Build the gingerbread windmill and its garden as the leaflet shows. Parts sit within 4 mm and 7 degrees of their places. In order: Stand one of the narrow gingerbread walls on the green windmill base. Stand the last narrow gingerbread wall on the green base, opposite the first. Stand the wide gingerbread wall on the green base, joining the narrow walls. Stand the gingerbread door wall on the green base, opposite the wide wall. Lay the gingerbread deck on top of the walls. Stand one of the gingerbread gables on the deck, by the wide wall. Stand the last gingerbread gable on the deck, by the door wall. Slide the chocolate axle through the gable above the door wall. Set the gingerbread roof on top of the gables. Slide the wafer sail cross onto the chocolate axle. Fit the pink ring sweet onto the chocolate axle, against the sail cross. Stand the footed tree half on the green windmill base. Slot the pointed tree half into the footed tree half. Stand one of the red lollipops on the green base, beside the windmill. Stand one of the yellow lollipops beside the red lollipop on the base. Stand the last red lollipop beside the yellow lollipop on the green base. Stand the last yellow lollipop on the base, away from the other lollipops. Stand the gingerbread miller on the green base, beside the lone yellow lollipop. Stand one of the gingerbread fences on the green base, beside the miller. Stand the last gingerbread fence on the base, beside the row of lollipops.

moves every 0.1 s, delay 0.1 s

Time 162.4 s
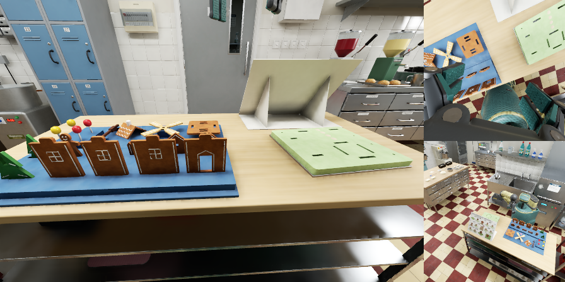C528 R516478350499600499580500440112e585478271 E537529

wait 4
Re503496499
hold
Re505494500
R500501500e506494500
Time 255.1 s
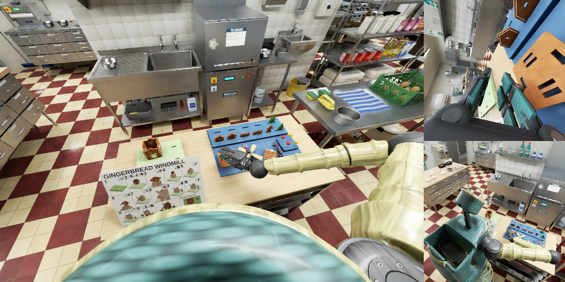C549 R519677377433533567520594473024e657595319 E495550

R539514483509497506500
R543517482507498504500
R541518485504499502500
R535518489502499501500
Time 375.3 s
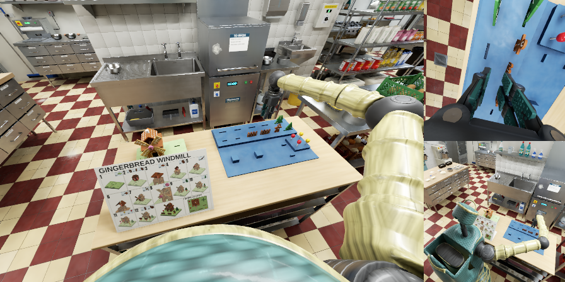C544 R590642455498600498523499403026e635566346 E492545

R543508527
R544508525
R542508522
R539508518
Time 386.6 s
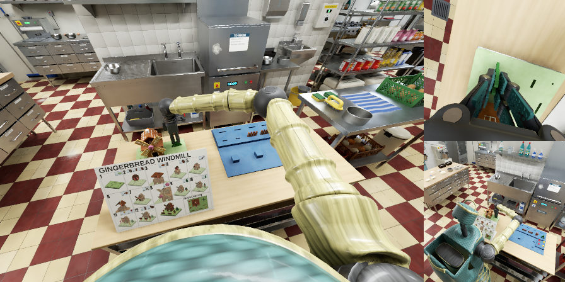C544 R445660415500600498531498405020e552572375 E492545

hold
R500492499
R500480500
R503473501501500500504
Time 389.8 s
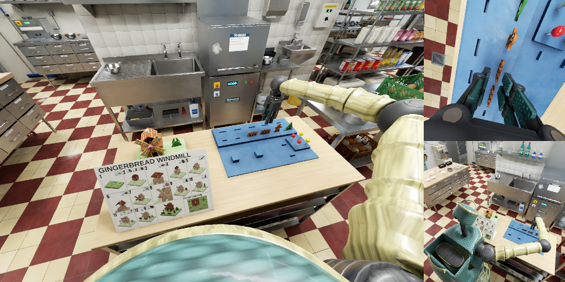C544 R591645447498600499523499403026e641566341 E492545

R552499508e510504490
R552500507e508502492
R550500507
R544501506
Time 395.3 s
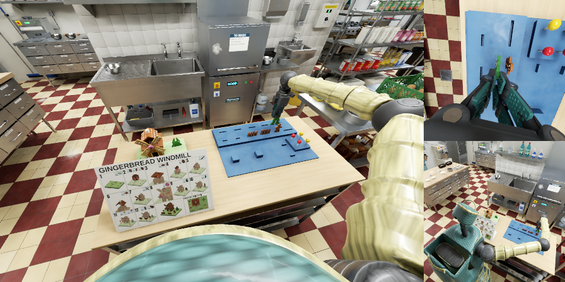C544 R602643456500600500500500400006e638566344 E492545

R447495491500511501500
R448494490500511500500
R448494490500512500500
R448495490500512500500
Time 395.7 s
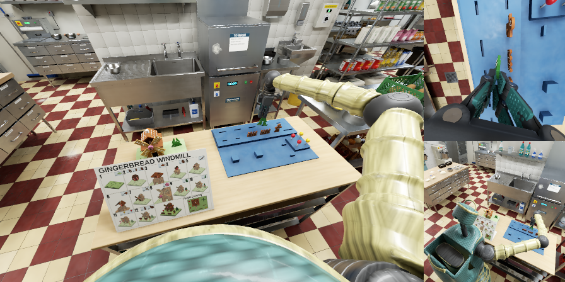C544 R578641453500600500482500402006e632564348 E492545

R449496489500511500500
R449495488500511501500
R449495487500511501500e483498511
R449495486500511500500
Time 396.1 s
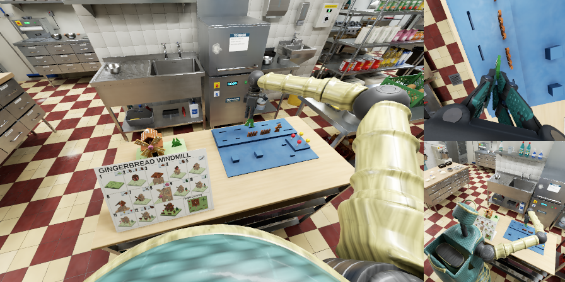C545 R556639448500600500465500406006e625560352 E492545

R449495486499512500500
R449494487499512501500
R449495487500511501500
R449495486500511500500
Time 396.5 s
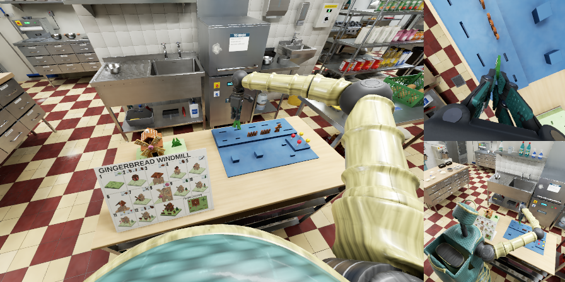C545 R534637442500600499449500414006e615558358 E492545

R450495485500512500500
R450494486500512500500e472497512
R449494486500511500500
R449495486500511500500
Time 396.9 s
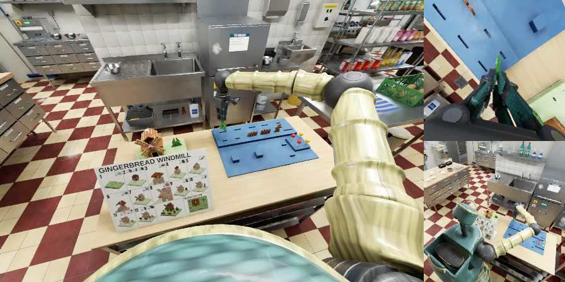C544 R511635436501600499434500425006e603556363 E492545

R450495486500511501500
R450494486500511501500
R450494486500512500500
R449495487500512500500
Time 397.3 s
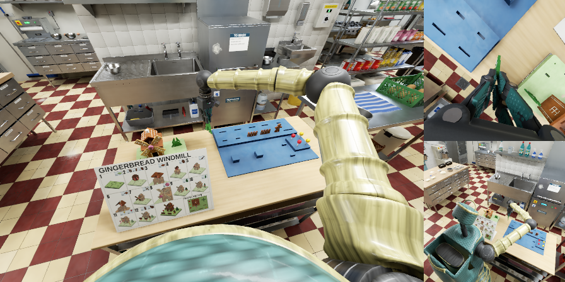C544 R489632430500600499422500437006e588553368 E492545

R449496487500511501500e463500508
R449496486500511501500
R450498487500511500500
R451499488500511500500
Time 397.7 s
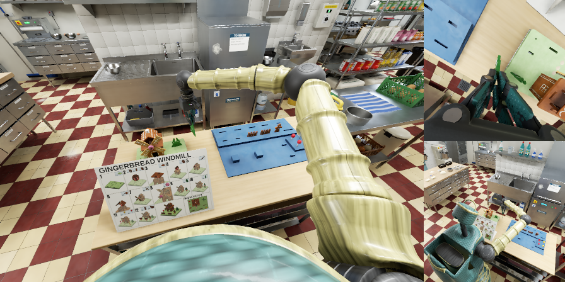C545 R467631424500600498412500452006e571552371 E492545

R457501489500510500500
R465502491501508501500
R476502494501506501500
R484502495500504501500
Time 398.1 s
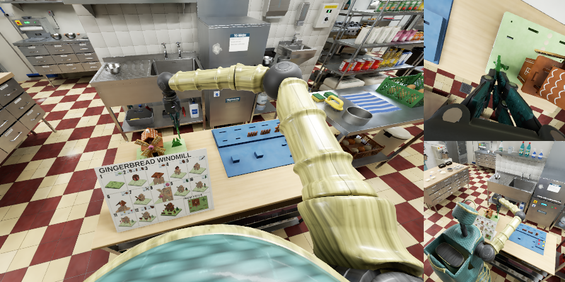C544 R448631420501600498406500466006e555551372 E492545

R492501497
R497500499
hold
R500500500
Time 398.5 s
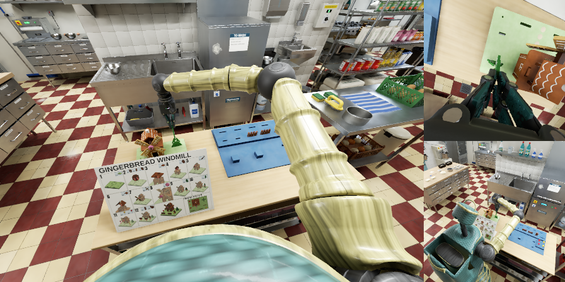C544 R443632418500600498405500470006e551552373 E492545

hold
hold
R501500500
R501501500
hold
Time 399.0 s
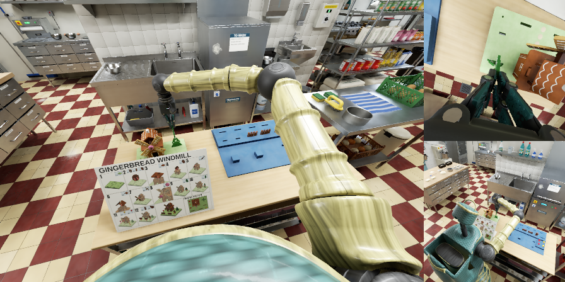C544 R444632418500600498405499470006e551552373 E492545

R500500500
hold
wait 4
R499505499500500499500
R499511499501500499500
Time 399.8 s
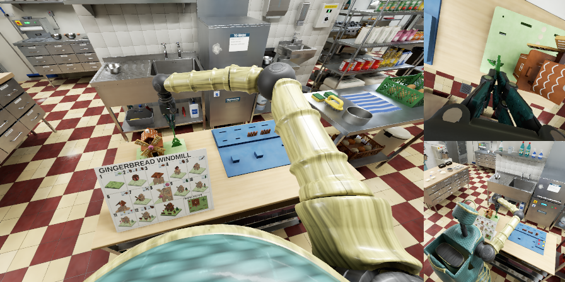C544 R444632419500600498405499469006e552552373 E492545

R499514499
R500513499
R501513499
R500512500
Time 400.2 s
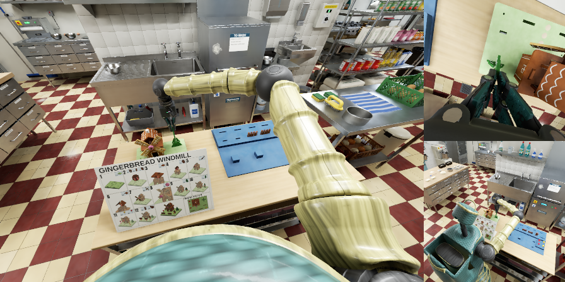C544 R443638418501600499405500469006e550554373 E492545

R500507500
hold
R500499500
hold
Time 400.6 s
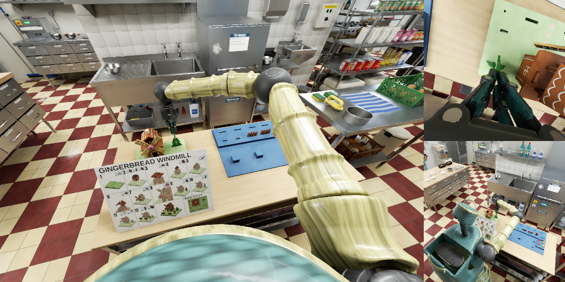C545 R444641418501600499405501470006e550556373 E492545

hold
hold
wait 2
R500503500
R500506500500499500500
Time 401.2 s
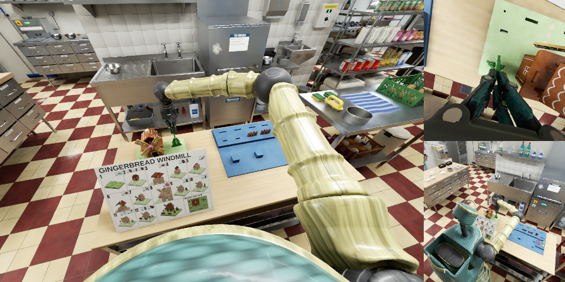C544 R443641418501600499405500470006e550556373 E492545

R500508500
R500509500
R500513499
R500517499
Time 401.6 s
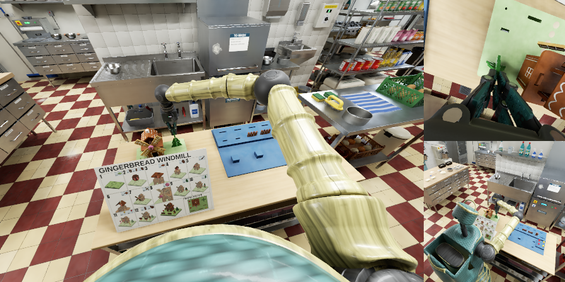C544 R443645418501600499405500469006e550558373 E492545

R500518500
R500516500
R500510500
hold
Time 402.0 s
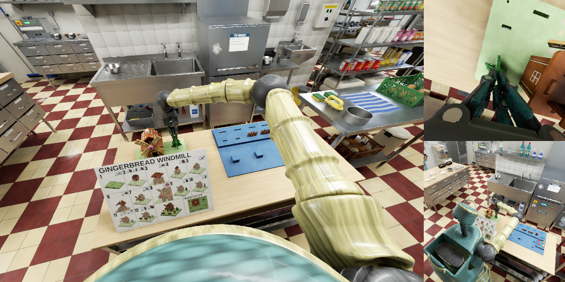C545 R443652418501600499405500469006e549562374 E492545

hold
hold
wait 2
R500502499500500500516
hold
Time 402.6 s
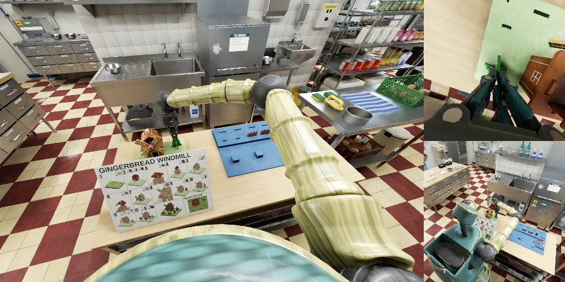C544 R443652418501600499405500469006e549562374 E492545

R500502500
hold
R500493500
R500480499
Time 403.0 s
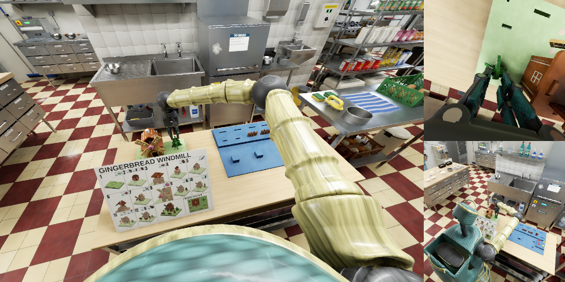C545 R443653418501600499405500469022e549562374 E492545

R504474500e507488499
R513479501500498499500e514491499
R526485503499496499514
R541490504498494499500
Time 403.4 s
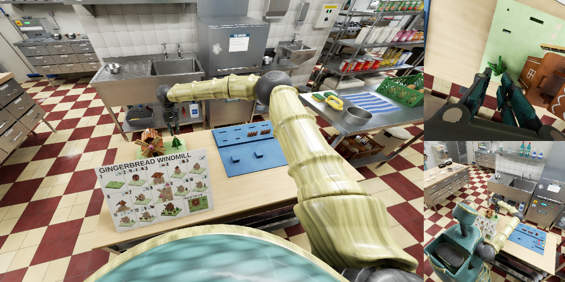C544 R446644419501600499405501468022e553558374 E492545

R551494504497492498500
R554497504497492498500
R554499504497492498500
R554500504497492498500
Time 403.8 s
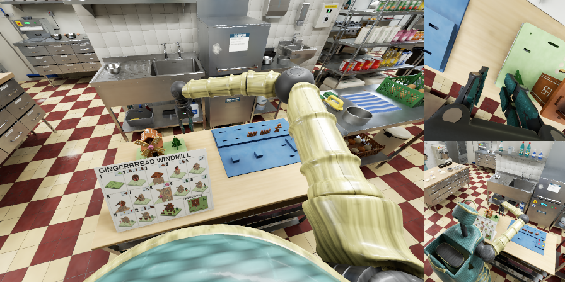C544 R467641420503600496409501458036e570555372 E492545

R554500505497492498500
R554501505497492498500e539503491
R554502504498492498500e538504490
R554503504498492497500e537501488
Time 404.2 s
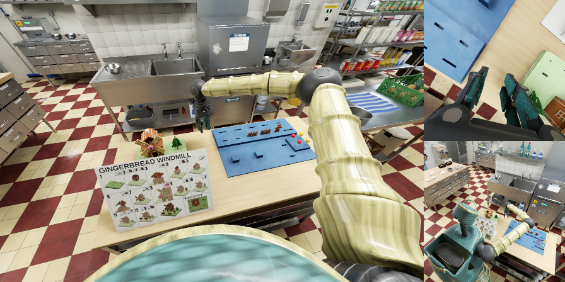C544 R491641422506600493416501446036e588555369 E492545

R555502504497492497500e534501488
R554502504497492498500e534501487
R553503504498493498500e533502486
R554503504498493498500
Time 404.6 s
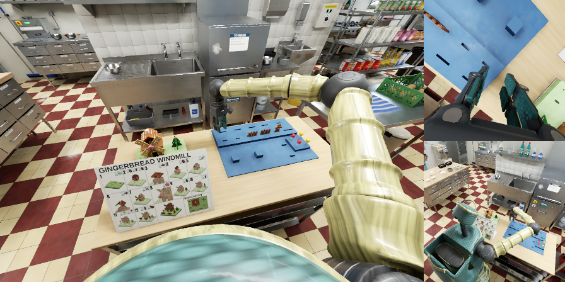C544 R515642424509599491423501436036e605556363 E492545

R554503504497492497500
R554503505497492497500
R553504504498492498500
R554504504498492498500
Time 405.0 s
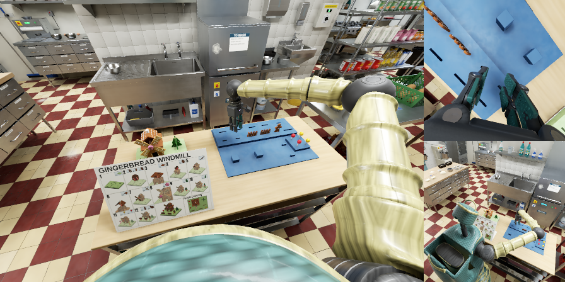C545 R539644426513598489431501427036e618556356 E492545

R554503504498492498500e526506484
R553504504497492497500
R553506504497492497500
R553505503498493498500
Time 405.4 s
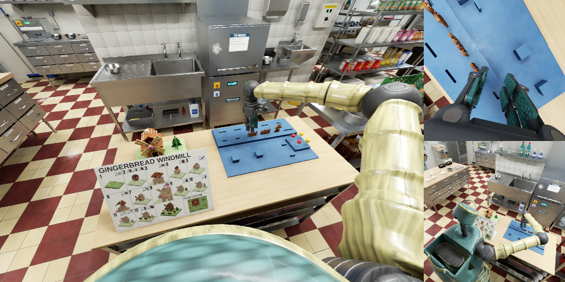C544 R563646428517598487441500419036e630558349 E492545

R554505503499495499500
R554505503
R553506503
R552506503500500499500e518508485
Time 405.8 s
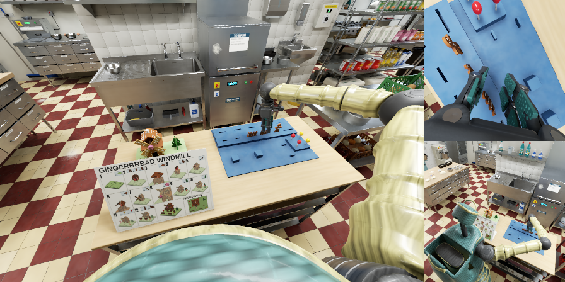C544 R587649429519597486447499415036e639559341 E492545

R552506502e518509484
R551506501
R546505501
R537504501
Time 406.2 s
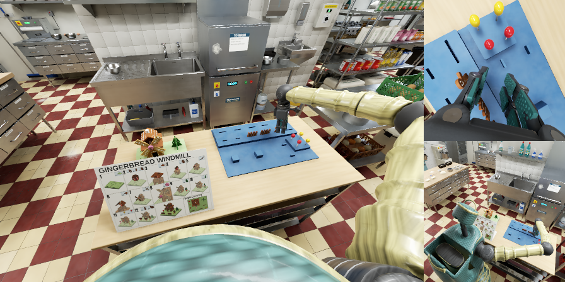C545 R610652430519597486447498415036e647563334 E492545

R525503500
R516502499
R509501498
hold
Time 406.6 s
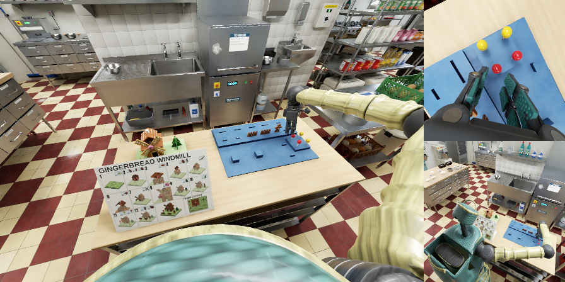C545 R623654431519597486447499415036e651564330 E492545

hold
hold
hold
hold
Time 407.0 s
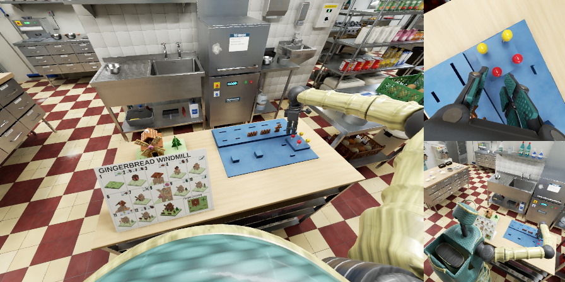C545 R624654430520597487447499415036e651564330 E492545

R498498499
hold
hold
hold
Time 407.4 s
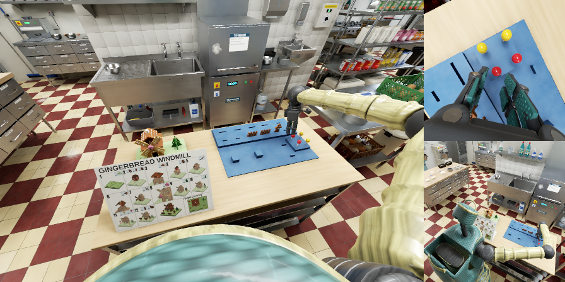C545 R624654430520597487447499415036e651563330 E492545

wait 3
R501507498500500499500
R502514497501500498500
R502517497501499498500
R503516498501499498500
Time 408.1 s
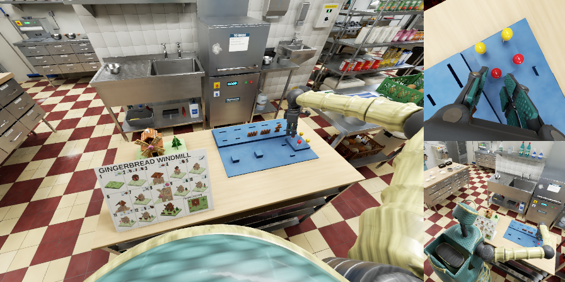C545 R625658430521597487447500415036e651564330 E492545

R503514498
R501510498
R500505498
hold
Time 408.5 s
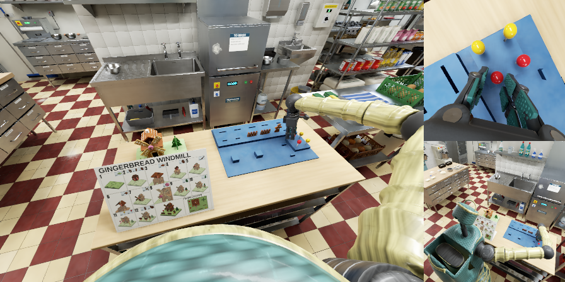C545 R626664429523597488448502415036e651566330 E492545

hold
R499499500500500500478
hold
hold
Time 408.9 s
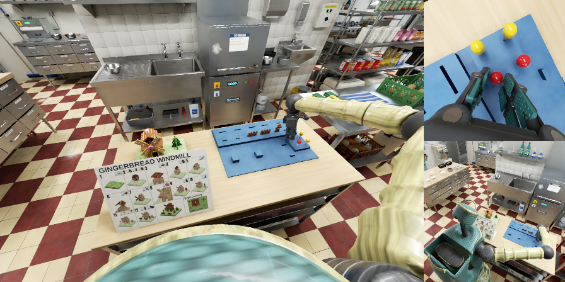C545 R626664429523597488448502415023e651566330 E492545

hold
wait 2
R500498500500500500490
R500492500
R499485500
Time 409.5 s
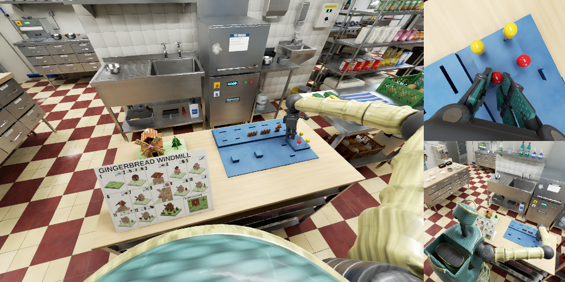C545 R626664429523597488448502415021e651566330 E492545

R499482499
R499483499
R500489500
hold
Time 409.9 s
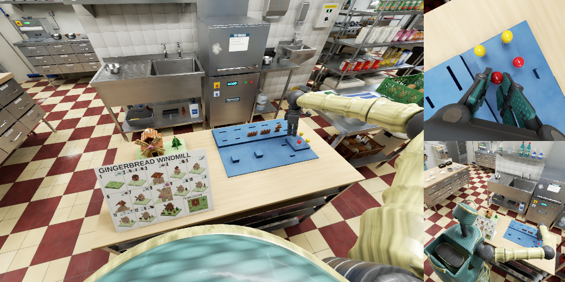C544 R626657429523597488448502415021e652564329 E492545

hold
hold
R483495502500498500500e496502505
R466491505500494500500
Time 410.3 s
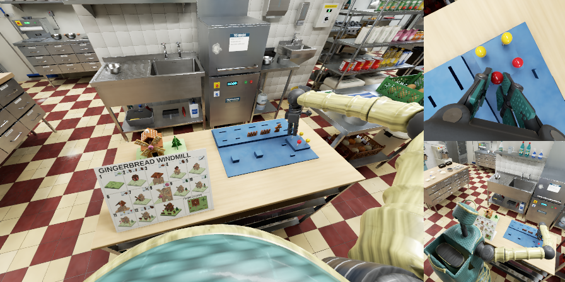C545 R626656429523597488448501415021e652564329 E492545

R453487507500492499500
R446484507500491500500
R444483506500490500500
R445483505500490500500
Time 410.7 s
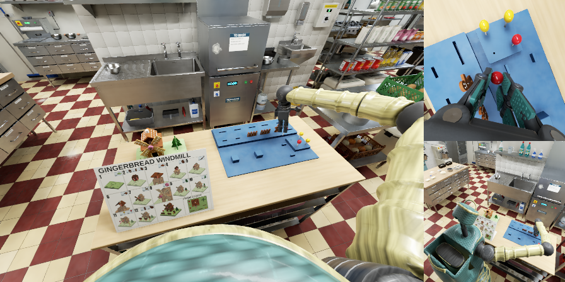C545 R607651432524597490458502409021e646561335 E492545

R444483504499490501500
R444483504499490501500e477493519
R444482503500490500500e476494519
R444482501500490500500
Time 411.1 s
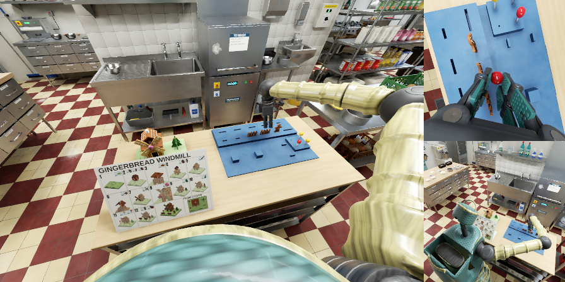C545 R583644434525597494472501404021e636557343 E492545

R444483501500489500500
R444483501499490500500
R444483500499490500500
R444484499500490501500e471493516
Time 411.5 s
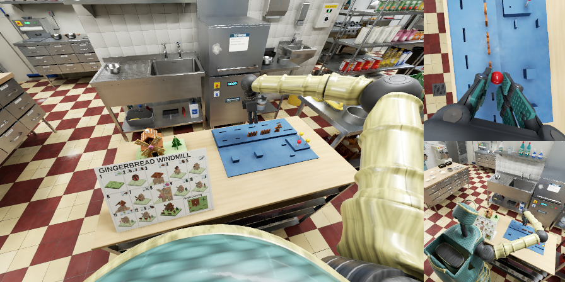C544 R559636435526596497488501401021e624552352 E492545

R444484498500490501500e470495516
R444484497500490500500
R444485497500490500500
R444486496499490500500
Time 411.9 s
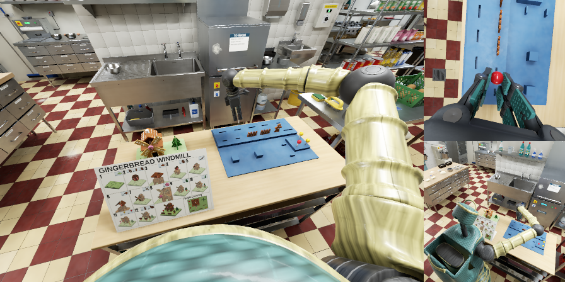C544 R534629434526597501503500400021e609549359 E492545

R444485496499490501500
R444486496500490501500
R444487494500490500500e462496511
R443488494500489500500e461497510
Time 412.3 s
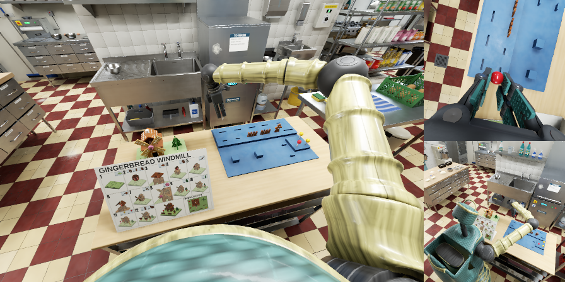C544 R509623432525597504519499402021e593545365 E492545

R443489494500490500500e460498509
R444489493500490500500e458497508
R444490492500490501500
R444491492500490501500
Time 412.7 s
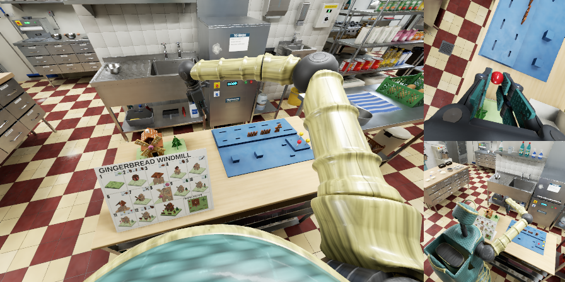C545 R485618430525597507534499406021e574544369 E492545

R444492491500489500500
R443493491500489500500
R443494490500490501500
R443496489500490501500
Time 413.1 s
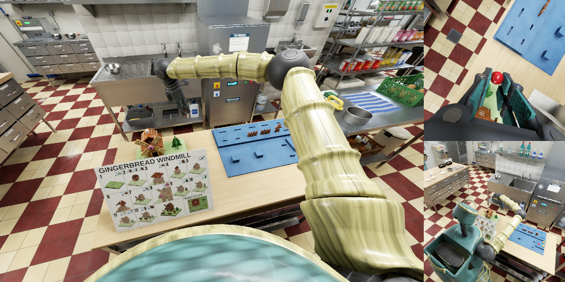C544 R460615426523597511549498413021e554542371 E492545

R444498488501490500500
R444500488501490500500
R444502487500490501500
R444505486500490501500
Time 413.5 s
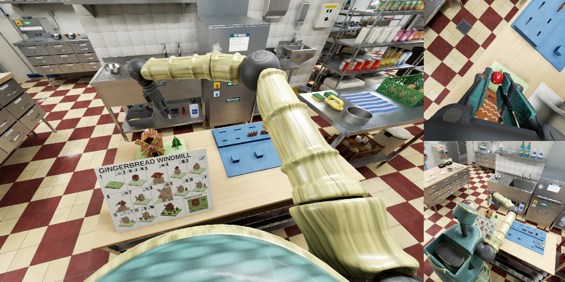C544 R434614421521597514562498421021e533543369 E492545

R446510485500489501500
R447514483500489500500
R449519482501490500500
R453526482501490501500
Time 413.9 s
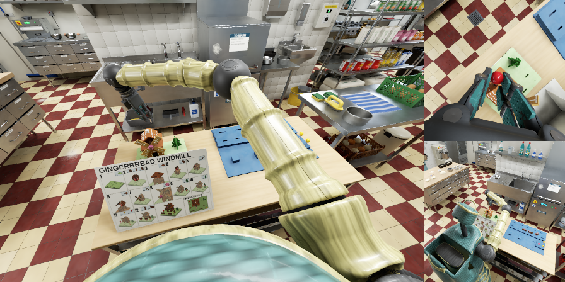C544 R410617415518597516573497432021e512548365 E492545

R459534482500490501500
R467540483500490501500
R477543484500490501500
R487542486500491500500
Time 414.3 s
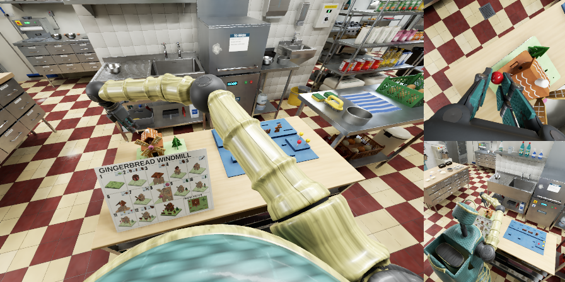C544 R392632407515597518583498444021e496558360 E492545

R495540489500493500500
R499539491500494501500
R502534493
R504527494
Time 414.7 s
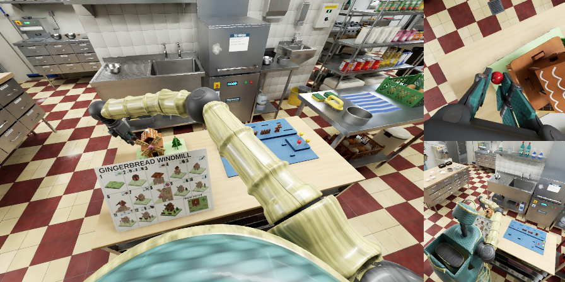C544 R388650402513597520589498454021e493567359 E492545

R503514497e503509502
R501504498e502505501
Re501501500
R500499500
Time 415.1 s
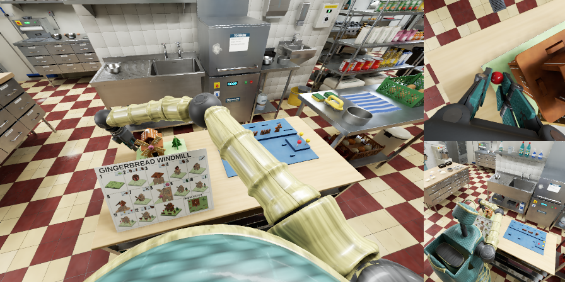C544 R389657400512597520589498454021e494571360 E492545

hold
hold
hold
R501501500
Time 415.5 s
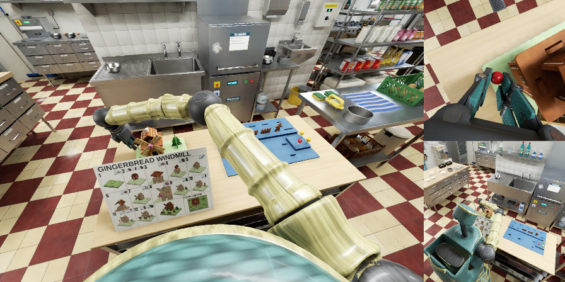C544 R389655400512597520589498454021e494569360 E492545

R501501501
hold
R500500500
hold
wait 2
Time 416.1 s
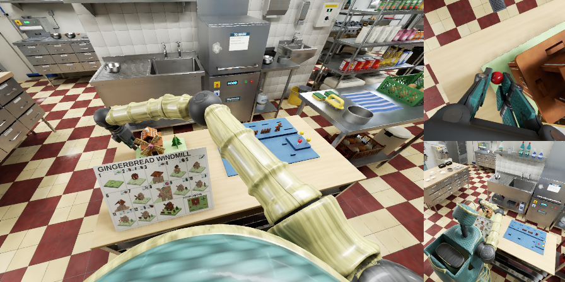C544 R389655400512597520589498454021e495569360 E492545

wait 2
R500501500501500499500
R500503500
R500505499501500499500
R500506499
R500507500
